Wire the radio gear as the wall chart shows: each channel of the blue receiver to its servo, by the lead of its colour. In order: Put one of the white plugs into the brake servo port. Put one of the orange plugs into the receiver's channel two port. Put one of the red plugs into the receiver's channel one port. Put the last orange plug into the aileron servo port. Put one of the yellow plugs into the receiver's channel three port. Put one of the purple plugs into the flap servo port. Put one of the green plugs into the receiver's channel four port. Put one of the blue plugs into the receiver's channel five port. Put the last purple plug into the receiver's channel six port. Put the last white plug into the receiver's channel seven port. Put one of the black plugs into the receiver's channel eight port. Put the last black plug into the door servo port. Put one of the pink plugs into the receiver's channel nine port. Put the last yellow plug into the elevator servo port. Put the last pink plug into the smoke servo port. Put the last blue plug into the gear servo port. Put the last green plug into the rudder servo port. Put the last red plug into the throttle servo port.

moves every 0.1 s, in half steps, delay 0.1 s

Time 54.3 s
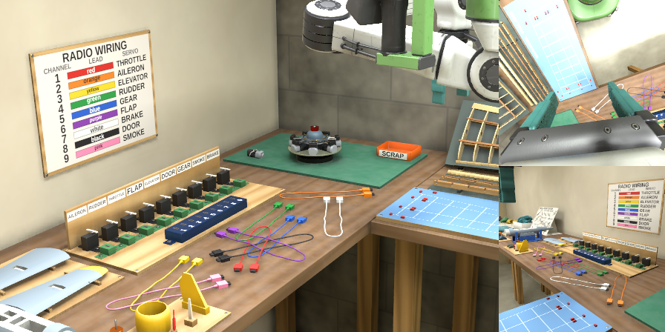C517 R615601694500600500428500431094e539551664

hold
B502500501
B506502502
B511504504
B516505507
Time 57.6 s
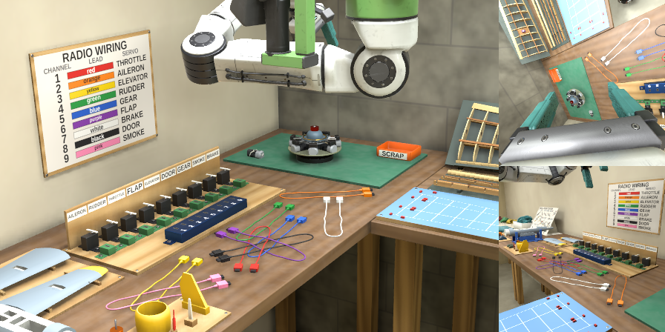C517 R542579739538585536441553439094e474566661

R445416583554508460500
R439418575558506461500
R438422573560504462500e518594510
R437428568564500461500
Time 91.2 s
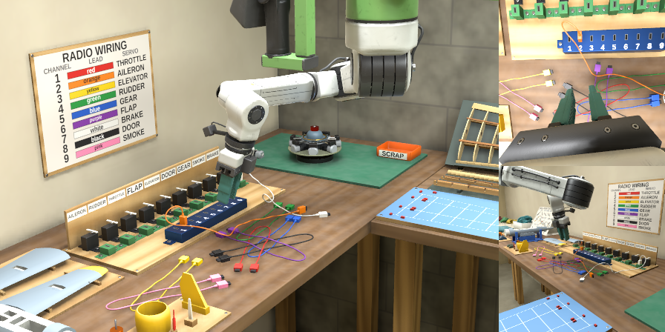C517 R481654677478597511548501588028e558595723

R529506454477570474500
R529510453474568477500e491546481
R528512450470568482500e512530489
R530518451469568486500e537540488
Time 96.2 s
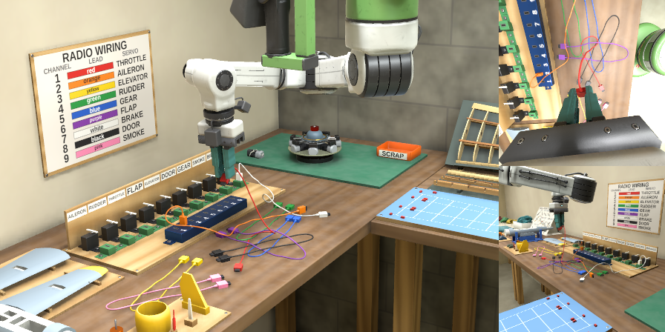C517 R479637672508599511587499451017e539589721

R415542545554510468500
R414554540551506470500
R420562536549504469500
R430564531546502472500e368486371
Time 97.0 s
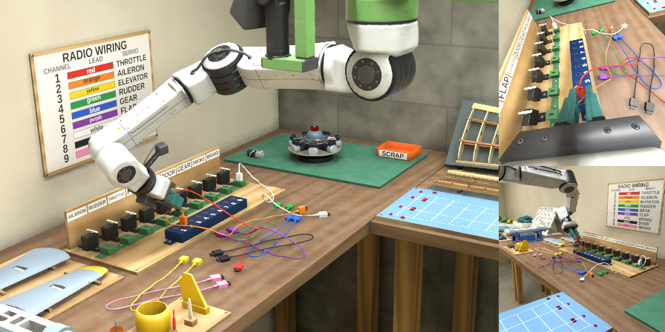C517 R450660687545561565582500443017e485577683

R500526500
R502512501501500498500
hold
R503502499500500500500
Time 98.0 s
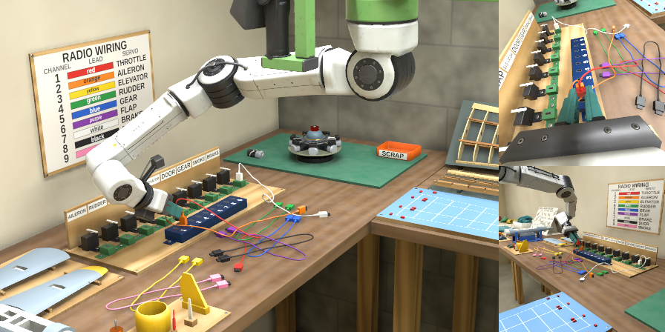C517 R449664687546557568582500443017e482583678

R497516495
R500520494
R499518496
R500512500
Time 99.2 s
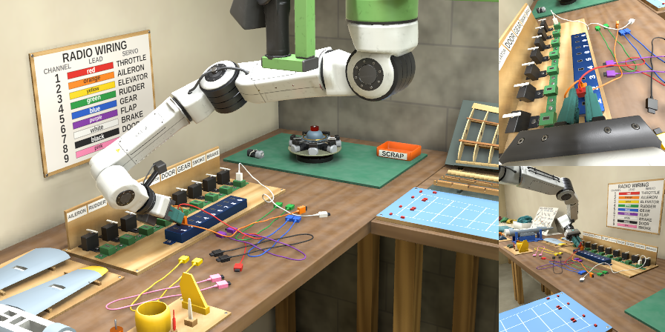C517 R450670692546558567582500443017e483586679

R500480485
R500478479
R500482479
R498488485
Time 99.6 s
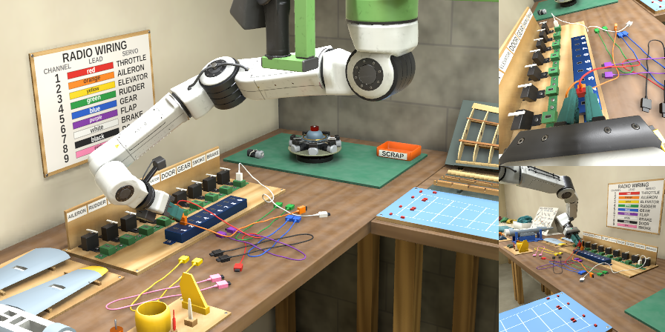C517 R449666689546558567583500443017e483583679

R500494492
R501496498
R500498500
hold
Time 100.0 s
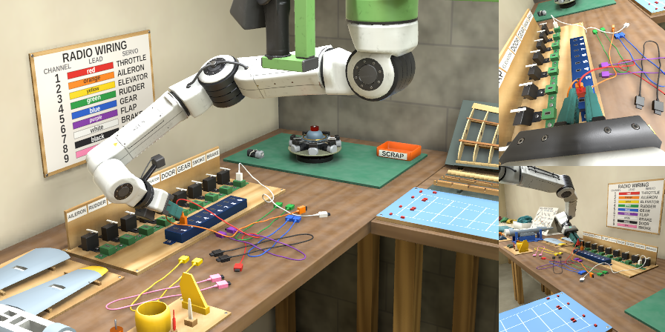C517 R449664687546558567582500443017e482582678

hold
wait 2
R497510501497500495500
R495520503493500489500
R495524503491500487500
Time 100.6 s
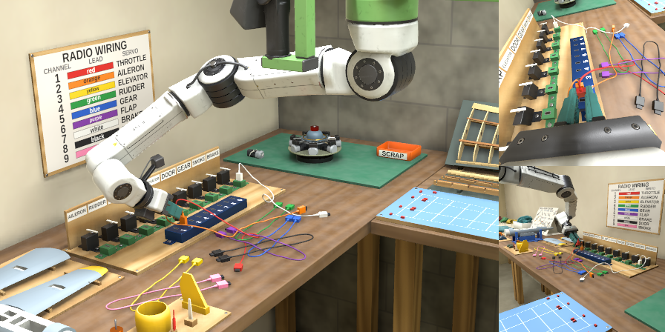C517 R449665687547558566582498443017e482583678

R495522503493500489500
R497514503495498494500
R497508503
R497504503503500503500
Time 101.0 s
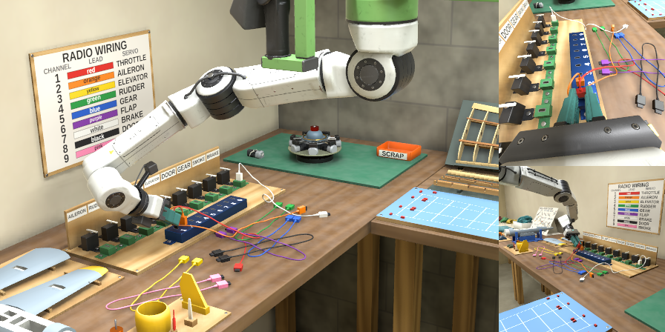C517 R448670688552558563582489444017e481589674

R497504501506500508500
R501504498507500513500
R503506497508500515500
R503506497505500510500
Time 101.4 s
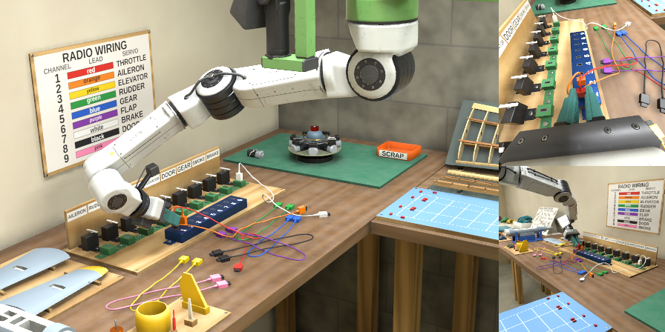C517 R448670688549558566582495443017e481588674

hold
R503504499499500502500
hold
hold
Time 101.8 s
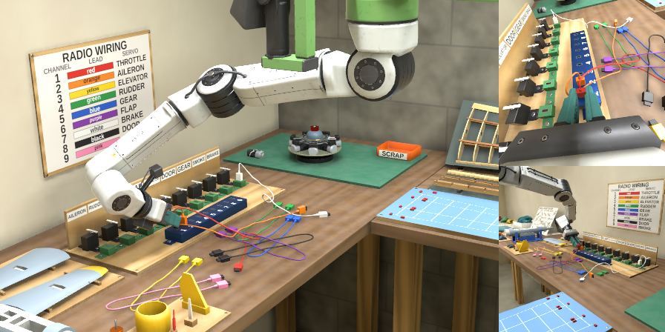C517 R448670688546557568583500443017e482588675

hold
R501506498
R501508498
R501510498
R501510498
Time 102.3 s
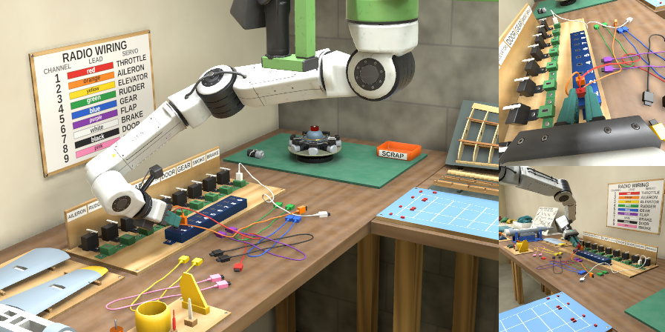C517 R448671688547557568582500443017e481588674

R501512498
hold
R503514499
R501510498
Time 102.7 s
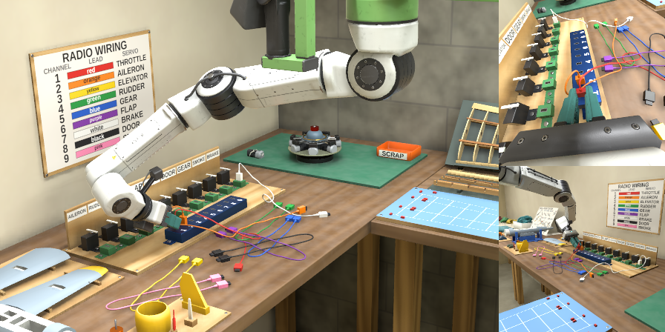C517 R448672688546557568582500443017e481589674

R501508498
hold
hold
R501502498
R501496498
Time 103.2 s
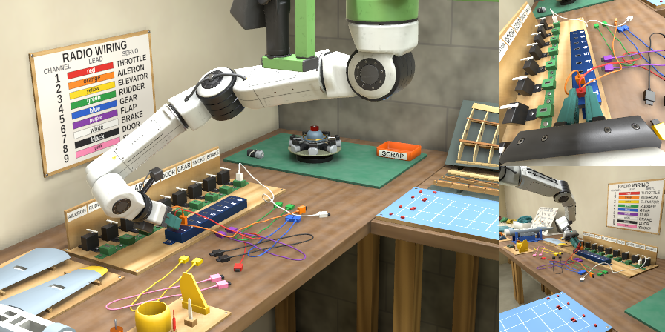C517 R448672688547557568582500443017e481589674

hold
R501494498
hold
hold
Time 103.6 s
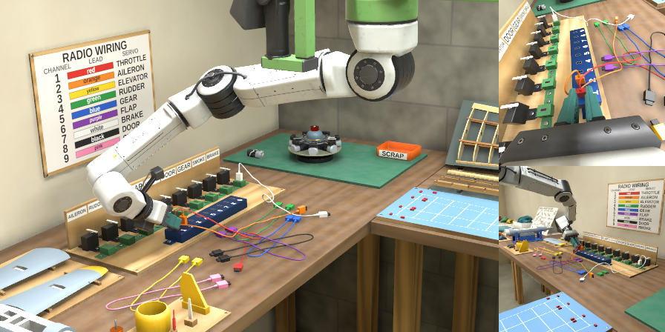C517 R448672688546558567583500444017e482588675

R500498500500500500500
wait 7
R500500500500500500511
hold
hold
hold
hold
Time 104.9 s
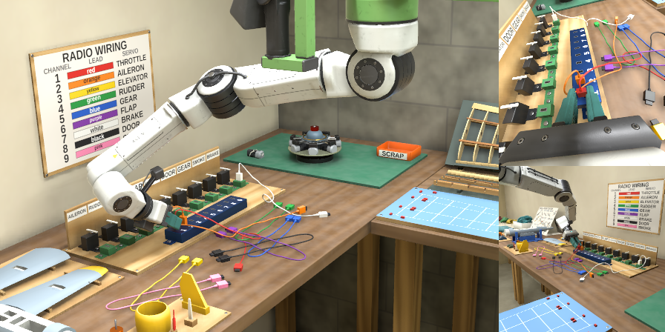C517 R448672688546558567583500444028e482588675

hold
hold
hold
R499482496
R499466491498496499500
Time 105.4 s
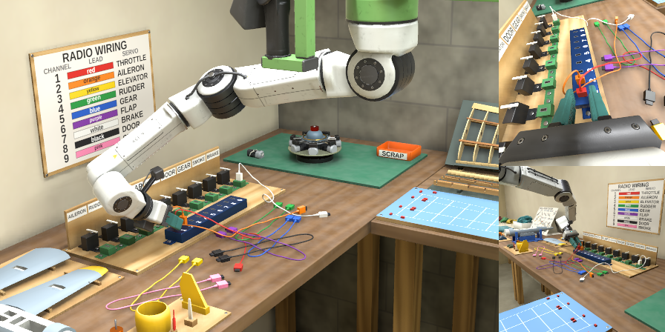C517 R448671688546558567583500444028e482587675

R506448494493486502500
R516440501489474507500
R530440511485464508500
R541448517479456508500
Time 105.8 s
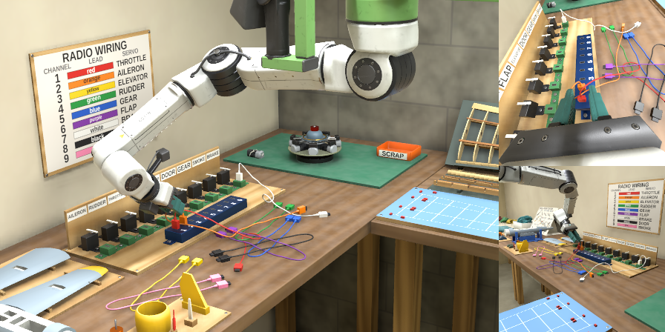C517 R450660687534564569590500456028e484577683

R554462527473448506500
R565476535469442505500
R572490539468436503500
R572496537467432498500
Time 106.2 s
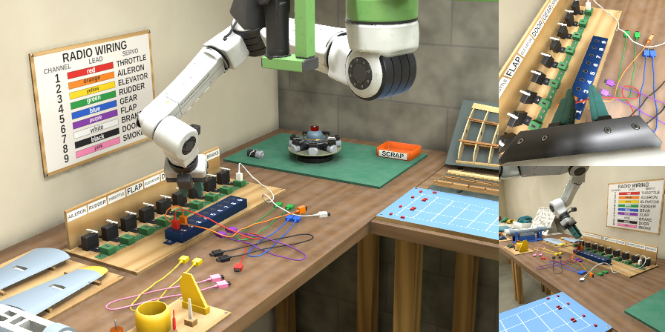C517 R462653694503578562600500496028e502558703

R569500534464432493500
R565502535466432489500
R561502533471436487500e628456533
R556502530476442484500e602462517
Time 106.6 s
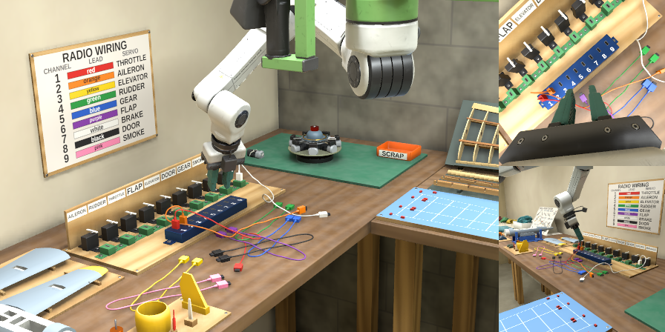C517 R479653702481593533586499551028e539544720

R548502527478446483500e584472511
R546502529478448483500e573486508
R546504529481450481500e579522516
R549504530484448478500e587560523
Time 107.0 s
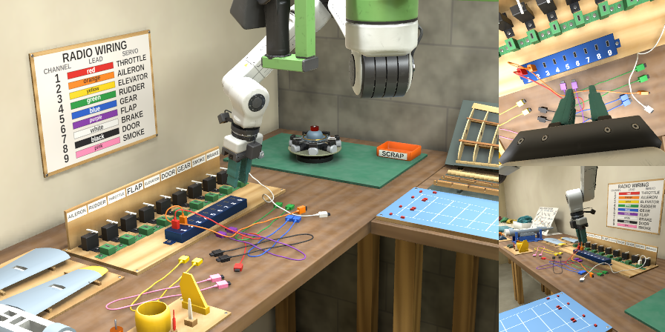C517 R488654708484598514563499577028e552540721

R558504530485442472500e574554517
R563504534488436471500
R566506537491432468500
R570512538494432465500
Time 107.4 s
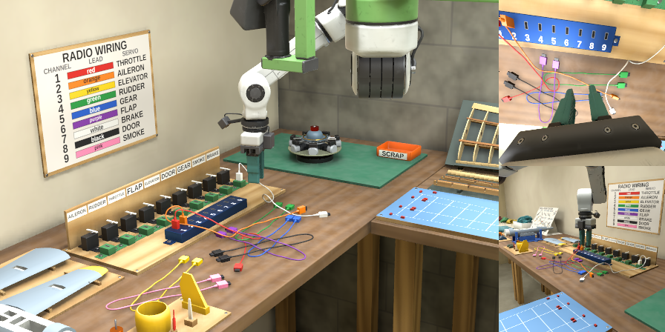C517 R501655715502600500524499597028e567549724

R572524539498432466500
R570532538501438469500e496522505
R564538537506448475500e500532506
R552538529507460479500e496526505
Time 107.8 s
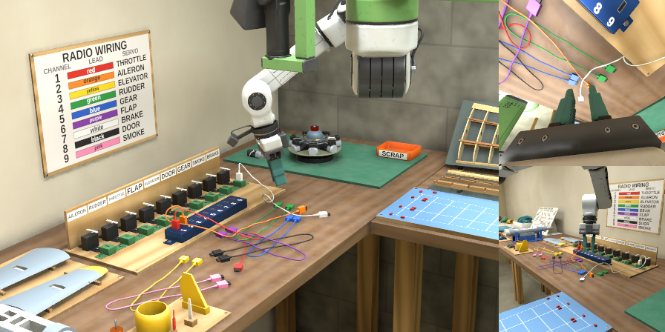C517 R518662724526596507472500596028e567554725

R536532519506474487500
R521522513504486493500
R511510505
R502502501500498500500
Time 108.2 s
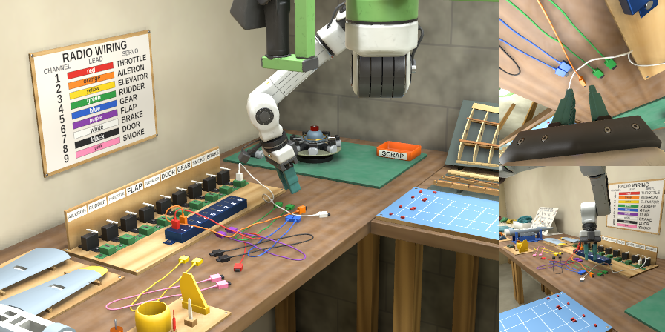C517 R523667727531594514460500592028e566556726

hold
hold
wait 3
R506506502505496491494e487516502
R511514505510488480500e472530504
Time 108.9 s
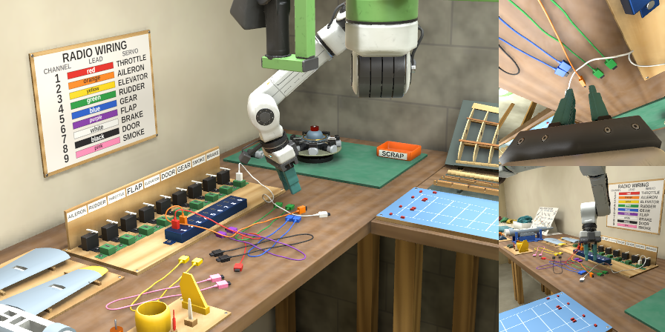C517 R523667727531594514459500591028e566556726

R515524507519480466500e438548504
R518530510527474454500e422572501
R516536509529474453500
R513540506527476460500e418572487
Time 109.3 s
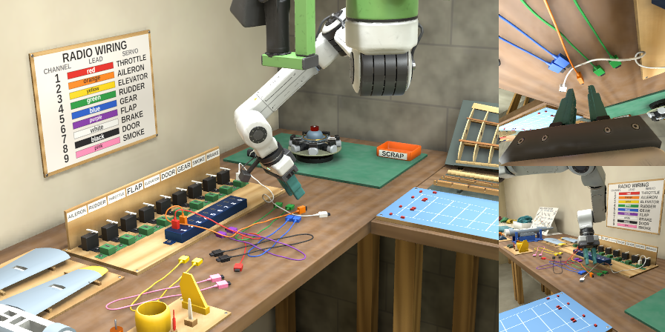C517 R526671728549582530447500585022e555567726

R507532504520484475500e445558487
R504530499510492486500
R502520501
R500512500503498499478
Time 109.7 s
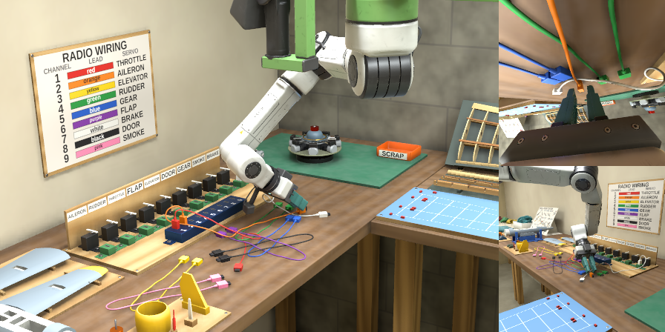C517 R528679729560565547437500578022e543579724

hold
hold
hold
hold
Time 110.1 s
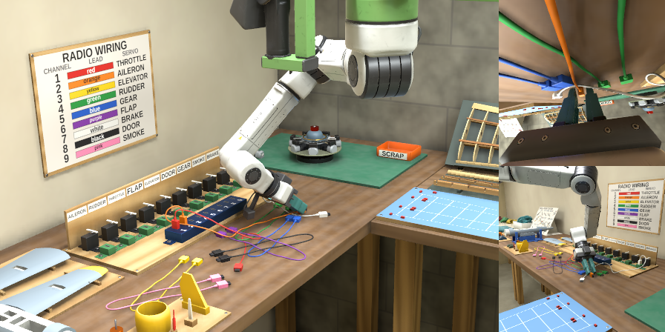C517 R528681729560564549437500577014e542580724

hold
hold
hold
R500490500
R501478498497502501500
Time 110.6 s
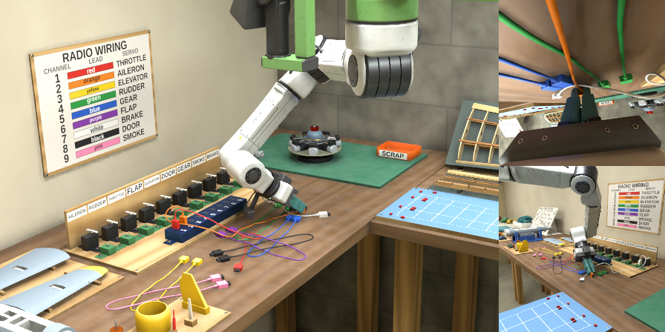C517 R528681729559564549437500577009e542580724

R497458495497506503500
R494440492496510505500
R487418488493516510500
R481404481490524514500
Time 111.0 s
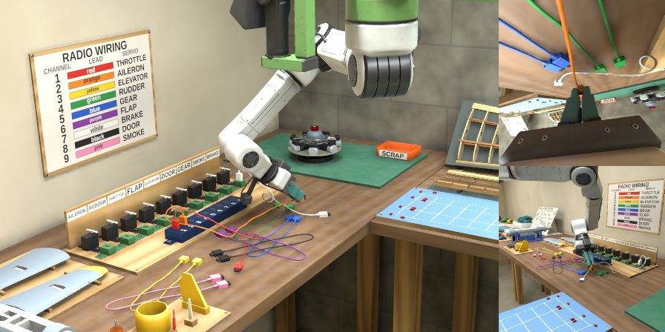C517 R527670728560567544441500581009e544573725

R470400468488532519500
R459406456486538525500
R446422444487540527500
R435440434489538528500e513492500
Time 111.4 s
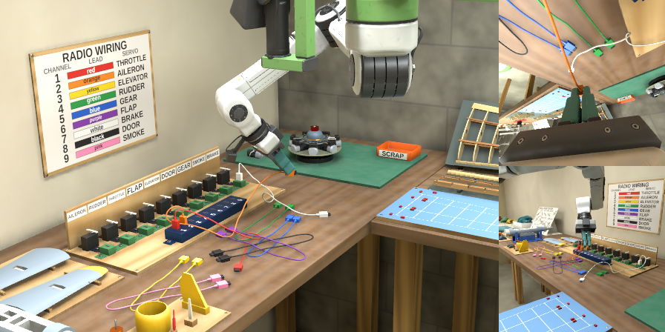C517 R519649720555580523462500593009e553559726

R422460421491536529500
R414474413493534529500
R409480407495532530500
R410482405497532530500
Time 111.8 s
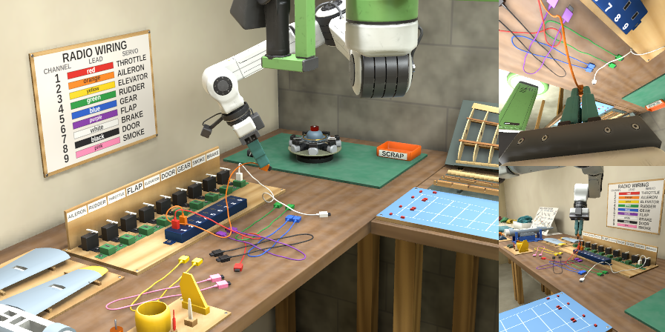C517 R502641703540591505488500599009e552558725

R410482405499532531500
R408482406501532532500
R408482406503532532500
R409482407503532530500
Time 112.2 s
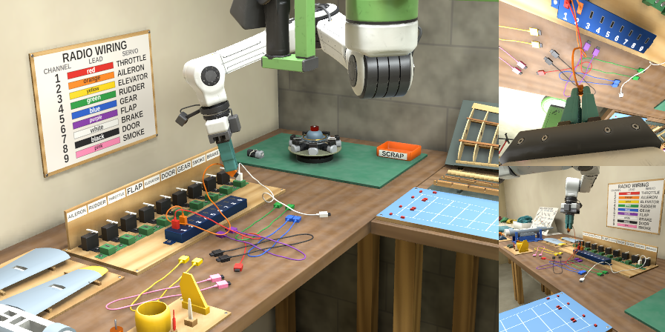C517 R480637680516599498515499599009e539560723

R408486413505530531500
R403490420507530531500
R400500438510528530500
R394510457511524531500
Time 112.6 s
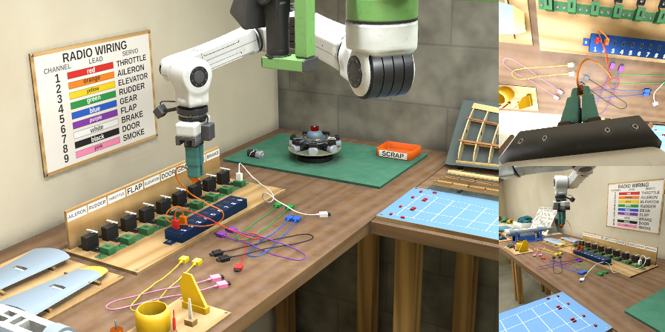C517 R462634665496600501534500594009e527559719

R388522478513520531500
R380534494516516530500
R379542506516514530500
R379546511518514531500
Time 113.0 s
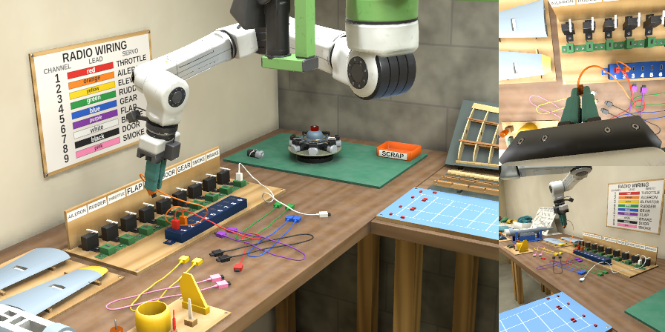C517 R437640661476596513548500588009e510560709

R390552512518512531500
R403558510518510529500
R426564510519508527500
R445568508518504524500
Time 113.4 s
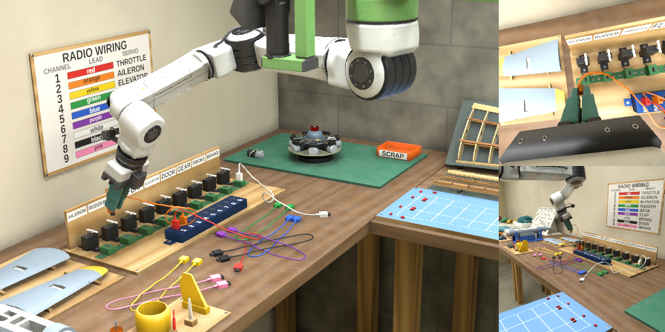C517 R414652662459587527555500583009e497568699

R467564506514502521500
R482556505512500516500
R492540504508500509500
R499526504503500503500
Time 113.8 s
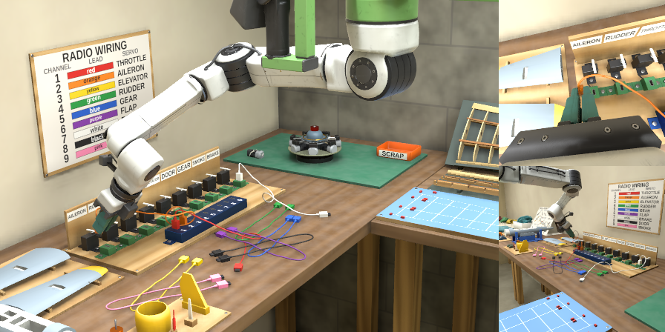C517 R407665663448577536557500582009e491577692

hold
R502504501
R500500500
hold
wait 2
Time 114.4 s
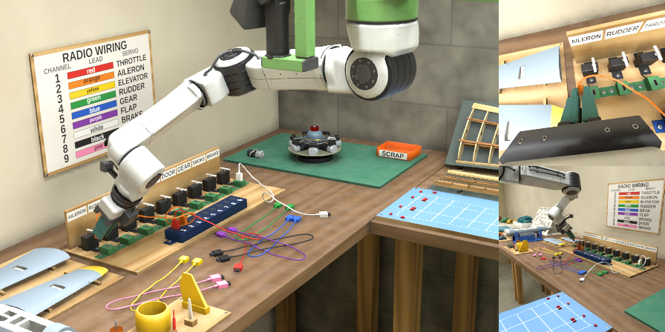C517 R407667663447577536557500582009e491580691

hold
R509502513
R516506524
R517510526
R513512519499500497500
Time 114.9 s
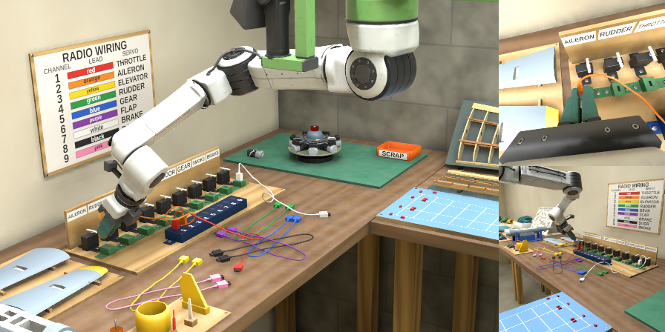C517 R409668667447577536557500582009e492580693

R507512511496500492500
R503510505493500489500
R500510500491500489500
R498510499492500491500
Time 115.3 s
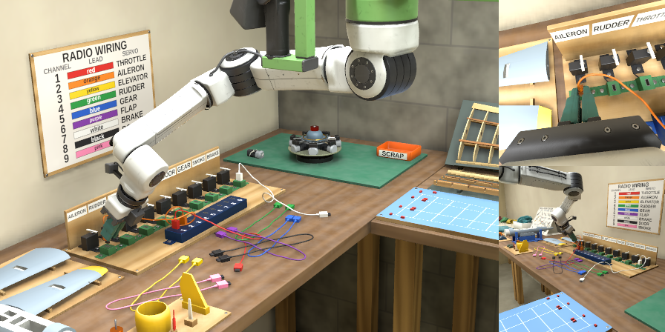C517 R411671669452581533557500582009e494581695

R498510499
R497508501
R497504501503500503500
R499504502505500506500
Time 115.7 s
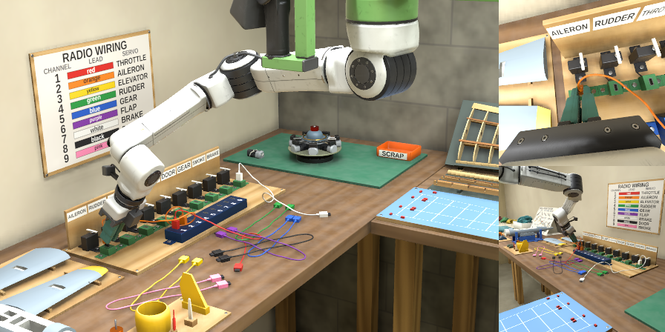C517 R410672669454583531557500582009e494582695

R502506501507500511500
R502508501510500516500
R502506501507500511500
hold
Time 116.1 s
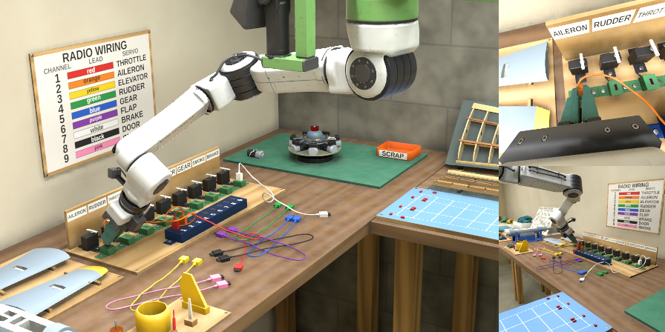C517 R411673669447577536557500582009e494583694

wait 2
R500506500
R500508500
R499510502
R499512502
R499514502
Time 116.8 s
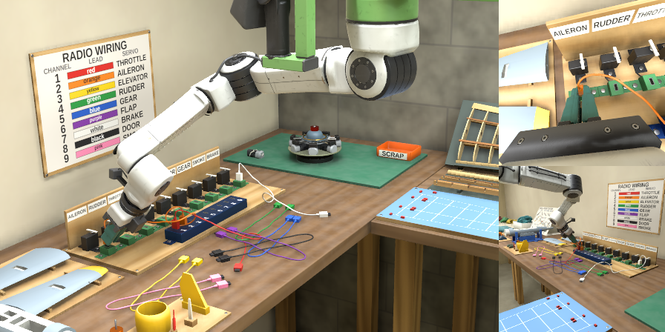C517 R411673669447576537557500582009e494584694

R499514502
R499514502
R499516502
hold
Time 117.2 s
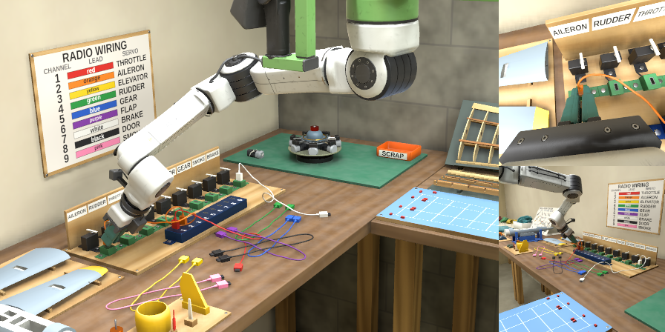C517 R411674669447576537557500582009e494584694

hold
R500502500
R500498500
R500496500
